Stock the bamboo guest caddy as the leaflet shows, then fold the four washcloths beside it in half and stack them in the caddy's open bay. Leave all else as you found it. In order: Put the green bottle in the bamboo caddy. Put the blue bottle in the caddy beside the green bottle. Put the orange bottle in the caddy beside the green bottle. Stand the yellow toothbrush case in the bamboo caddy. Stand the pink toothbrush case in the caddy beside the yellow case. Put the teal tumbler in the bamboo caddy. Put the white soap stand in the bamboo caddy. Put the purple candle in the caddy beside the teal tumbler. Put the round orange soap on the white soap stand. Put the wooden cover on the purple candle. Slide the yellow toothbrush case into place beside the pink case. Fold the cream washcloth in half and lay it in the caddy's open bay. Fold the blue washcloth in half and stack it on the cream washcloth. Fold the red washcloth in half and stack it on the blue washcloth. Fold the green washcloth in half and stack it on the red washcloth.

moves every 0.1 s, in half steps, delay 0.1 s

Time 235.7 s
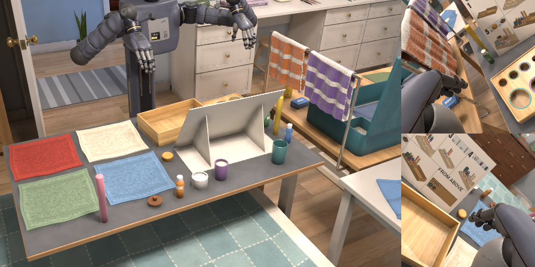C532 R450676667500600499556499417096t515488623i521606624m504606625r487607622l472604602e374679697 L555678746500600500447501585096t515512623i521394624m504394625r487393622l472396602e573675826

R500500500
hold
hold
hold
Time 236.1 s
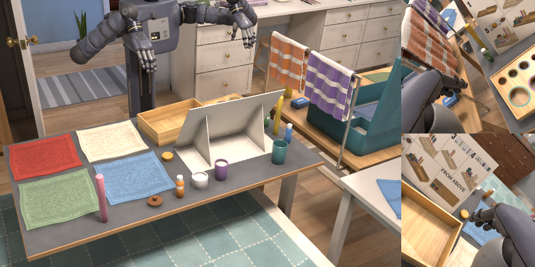C532 R450676668500600500557500418096t515488623i521606624m504606625r487607622l472604602e374678697 L554678746500600500447500585096t515512623i521394624m504394625r487393622l472396602e573674827

Li501500500r500511501l500502501
Li502500500m501500500r500542494l502524507
Li502500500m502500500r502564467l506554496
Lr503552448l507562468
Lr502524453l504539454
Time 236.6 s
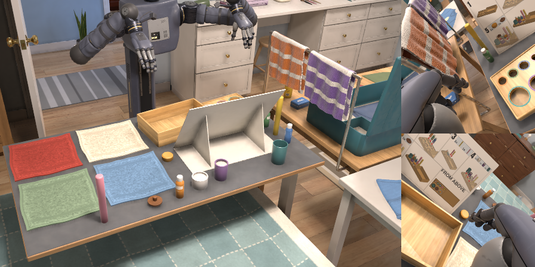C532 R450676668500600500557500418096t515488623i521606624m504606625r487607622l472604602e374678697 L554678746500600500447500585096t515512623i523395624m505394625r488449604l476436606e573674827

Li501500500
Lr500500493l500499484
Lr500500498
Lr500500498l501501497 B500500496
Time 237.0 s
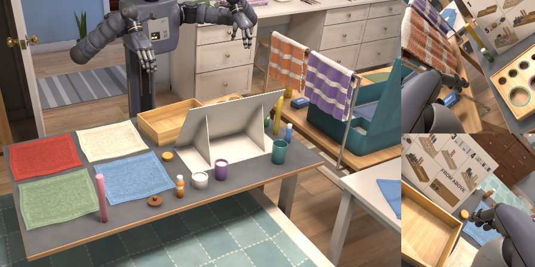C532 R450676668500600500557500418096t515488623i521606624m504606625r487607622l472604602e374678697 L554678746500600500447500585096t515512623i524395624m506394625r490460568l478461562e573674827

Ll501500498 B500500485
B500500471
R496500499 B500500457
R494500499500502500500 L495498497 B500500446
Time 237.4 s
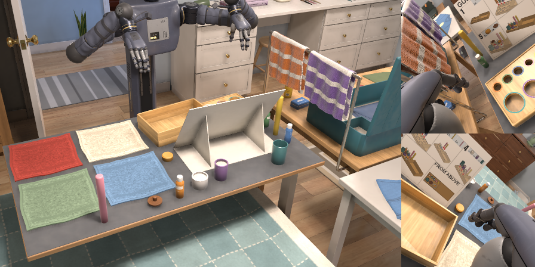C532 R441676668500600500552500415096t515488623i521606624m504606625r487607622l472604602e369678700 L550678740500600500453500588096t515512623i524395624m506394625r490460566l479461560e573674821

B500500437
L498500498 B500500431
R498500500 B500500428
B500500429
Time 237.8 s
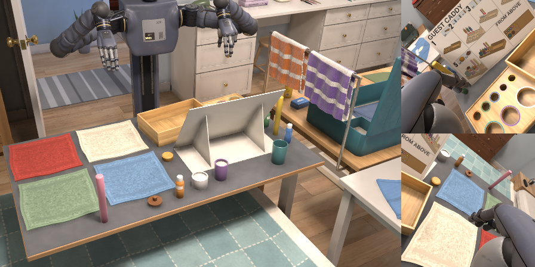C532 R410676669500600500533500406096t515488623i521606624m504606625r487607622l472604602e347678714 L531678718500600500471500596096t515512623i524395624m506394625r490460566l479461560e570674795

B500500432
B500500437
B500500446
B500500457
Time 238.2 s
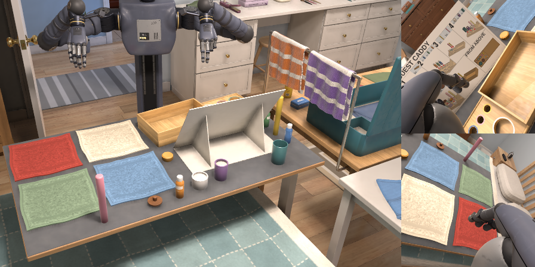C532 R379676678500600500514500401096t515488623i521606624m504606625r487607622l472604602e326678735 L507678701500600500491500600096t515512623i524395624m506394625r490460566l479461560e562674767

L502500502 B500500470
R504498501 L504500501 B500500484
R506498499 L507500503 B503500496
R506500499 L504500501 B512500501
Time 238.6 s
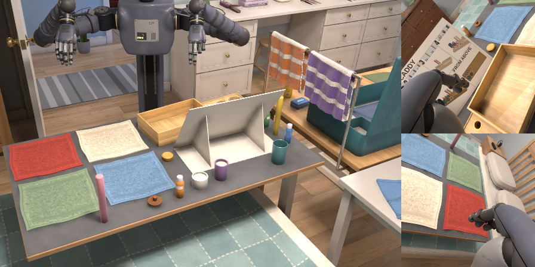C532 R368676683500600500506500400096t515488623i521606624m504606625r487607622l472604602e318678746 L498677696500600500499500600096t515512623i524395624m506394625r490460566l479461560e556674755

B526500501
B538500501
B548500501
B556500501
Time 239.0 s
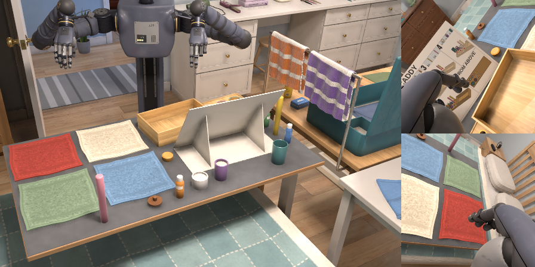C532 R370676670500600500506500400096t515488623i521606624m504606625r487607622l472604602e319678736 L499677683500600500498500600096t515512623i524395624m506394625r490460566l479461560e557674745

R502498500500498500500 B560500501
B560500501
B558500501
R498500500 B553500501
